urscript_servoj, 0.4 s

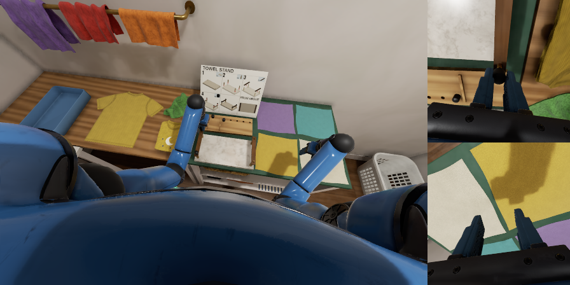R joints 35 6 113 4 -108 -18, 426 -439 127, 19 -5 -98, 26 96 0, 50. L joints -10 14 101 0 -112 1, 515 140 120, 6 -1 -100, 15 99 0, 20. Torso joints 719. Base. Head 8 64. Camera 92 8 824, 43 6 -90, 14 -99 0
servoj([0.6076, 0.0994, 1.9720, 0.0682, -1.8793, -0.3130]) # right
rq_move(121) # right
servoj([-0.1696, 0.2456, 1.7671, 0.0029, -1.9480, 0.0239]) # left
rq_move(201) # left
set_torso([0.719])
set_base([0.000, 0.000, 0.0000])
set_head([0.1392, 1.1185])

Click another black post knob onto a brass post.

servoj([-0.1710, 0.2335, 1.7829, 0.0029, -1.9525, 0.0253]) # left
rq_move(254) # left
set_base([0.000, 0.000, -0.0001])
